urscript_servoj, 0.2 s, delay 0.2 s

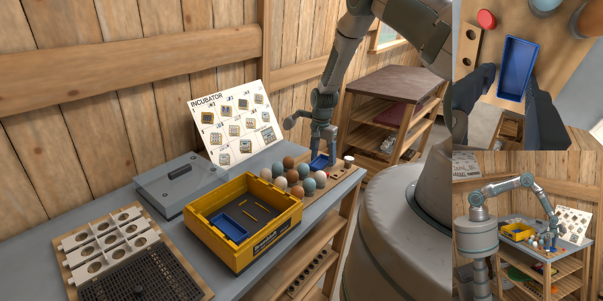R joints 19 65 88 0 27 47, 593 -190 868, 0 0 -100, 91 42 0, 57. Torso joints 375. Base. Camera -115 449 1420, 82 -30 -49, -37 -93 -5
servoj([0.3251, 1.1414, 1.5307, -0.0009, 0.4641, 0.8147])
rq_move(94)
set_torso([0.375])
set_base([0.000, 0.000, 0.0000])

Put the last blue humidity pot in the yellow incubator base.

servoj([0.3251, 1.1419, 1.5292, 0.0004, 0.4663, 0.8138])
rq_move(128)
set_base([0.000, 0.000, 0.0001])
